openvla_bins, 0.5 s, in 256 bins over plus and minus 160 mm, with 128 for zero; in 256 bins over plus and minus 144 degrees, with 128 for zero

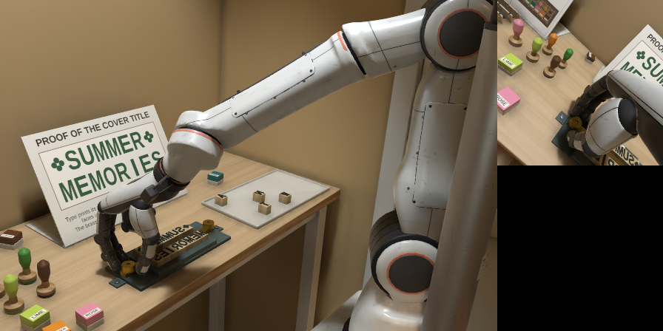R -221 179 965, -5 93 37, -89 -20 40, 31, tips 21 40 177, 34 93 178, 9 92 178, -14 57 94, -30 55 85. Base. Camera 571, 5 -93 -37

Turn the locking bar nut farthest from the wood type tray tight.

128 127 129 129 116 123 47 128 132 128 128 124 128 128 124 128 128 128 128 128 128 128 128 128 128
